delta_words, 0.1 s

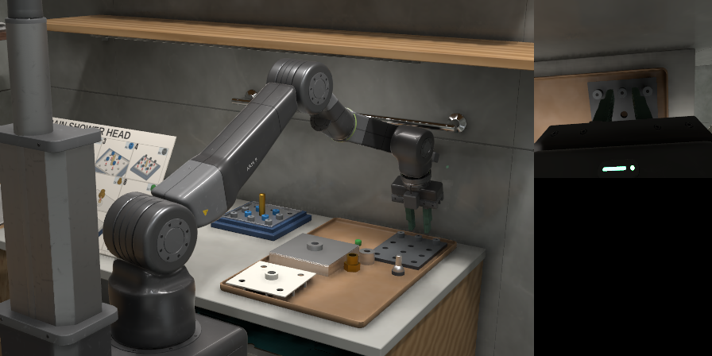R 366 625 1808, 16 95 26, 85 0 -53, 28. Base. Camera 677, 0 27 96, 100 -1 0

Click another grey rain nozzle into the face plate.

R down 5 B500500500
